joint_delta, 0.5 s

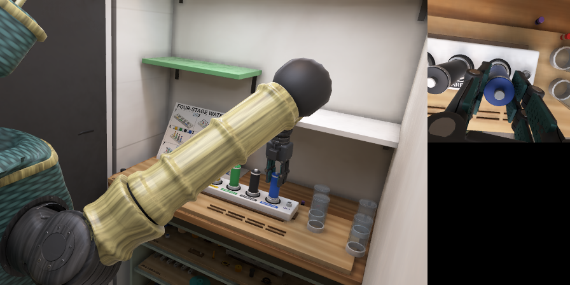R joints 139 35 22 88 -50 -59 35, 840 -403 966, 12 -3 -99, -25 -97 0, 33. Torso joints 522. Base. Camera -314 -626 1479, 87 36 -33, 41 -91 9

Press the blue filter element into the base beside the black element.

R486505504504488511507491 B500500500
